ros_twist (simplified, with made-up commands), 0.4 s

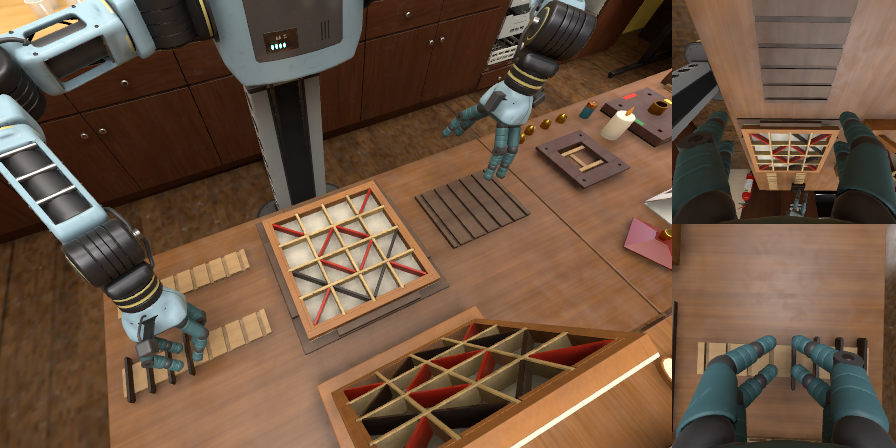R 549 -398 65, 39 2 -92, 4 -100 -1, 15, tips 19 -15 131, 19 16 131, -19 16 131, -19 -15 131. L 448 231 172, 0 -30 -95, 100 0 0, 112, tips 19 66 131, 19 -66 131, -19 -66 131, -19 66 131. Base. Camera 767 -214 622, -51 22 -83, 42 91 -1

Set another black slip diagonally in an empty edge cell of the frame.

right_twist: {linear: {x: 0.002, y: -0.015, z: -0.015}, angular: {x: 0.00, y: 0.00, z: -0.04}}
right_gripper: {position: 0.015}
right_thumb: {thumb_x: 0.000, thumb_y: 0.000, thumb_z: 0.000}
right_index: {index_x: 0.000, index_y: 0.000, index_z: 0.000}
right_middle: {middle_x: 0.000, middle_y: 0.000, middle_z: 0.000}
right_ring: {ring_x: 0.000, ring_y: 0.000, ring_z: 0.000}
left_twist: {linear: {x: 0.000, y: 0.000, z: 0.000}, angular: {x: 0.00, y: 0.00, z: 0.00}}
left_gripper: {position: 0.112}
left_thumb: {thumb_x: 0.000, thumb_y: 0.000, thumb_z: 0.000}
left_index: {index_x: 0.000, index_y: 0.000, index_z: 0.000}
left_middle: {middle_x: 0.000, middle_y: 0.000, middle_z: 0.000}
left_ring: {ring_x: 0.000, ring_y: 0.000, ring_z: 0.000}
cmd_vel: {linear: {x: 0.000, y: 0.000}, angular: {z: 0.000}}
